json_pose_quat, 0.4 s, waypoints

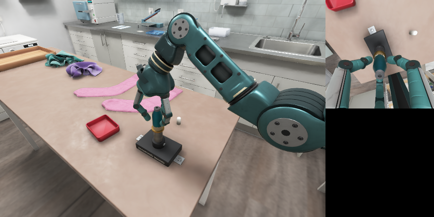R 649 -87 154, -1 0 -100, -85 -53 0, 42, tips 0 -29 152, 25 15 152, -26 15 152. Base. Camera 442 226 460, 41 -69 -60, -86 -50 -2
{"arm": {"position": [0.649, -0.087, 0.154], "rotation": [0.001, 0.875, -0.483, -0.002], "gripper": 0.042, "thumb": [0.000, -0.029, 0.152], "index": [0.025, 0.015, 0.152], "middle": [-0.026, 0.015, 0.152]}, "base": [0.000, 0.000, 0.000]}

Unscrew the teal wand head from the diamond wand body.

{"arm": {"position": [0.649, -0.087, 0.155], "rotation": [-0.001, 0.718, -0.696, 0.001], "gripper": 0.041, "index": [0.025, 0.014, 0.152]}}
